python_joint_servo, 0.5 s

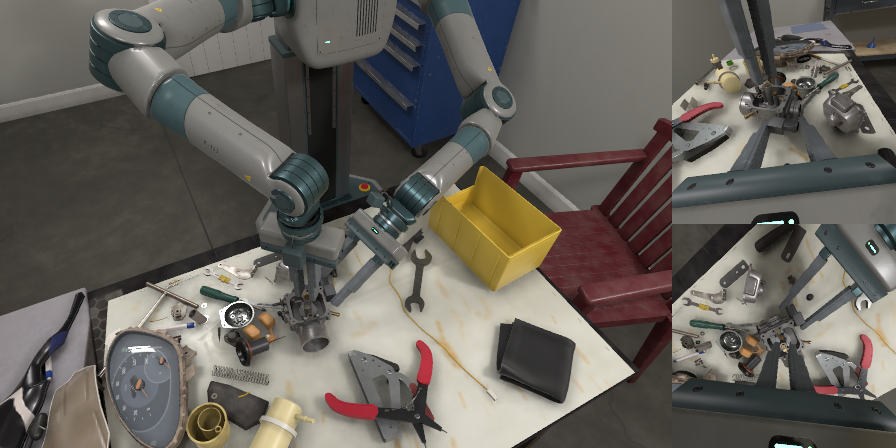R joints 105 45 -121 84 103 -71 -101, 676 -373 123, 1 1 -100, 71 70 1, 16. L joints 60 -1 -79 69 -102 33 -23, 644 -316 49, 15 -83 -53, -98 -18 0, 54. Torso joints 651. Camera 1120 -538 815, -60 30 -74, 44 90 1
right.servo_j([1.835, 0.793, -2.109, 1.468, 1.802, -1.239, -1.765])
right.gripper.move(0.016)
left.servo_j([1.055, -0.016, -1.379, 1.205, -1.786, 0.578, -0.399])
left.gripper.move(0.054)
torso.move(0.651)

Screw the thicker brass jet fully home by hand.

right.servo_j([1.819, 0.790, -2.109, 1.462, 1.792, -1.233, -1.774])
right.gripper.move(0.010)
left.servo_j([1.055, -0.017, -1.379, 1.204, -1.787, 0.579, -0.398])
left.gripper.move(0.048)
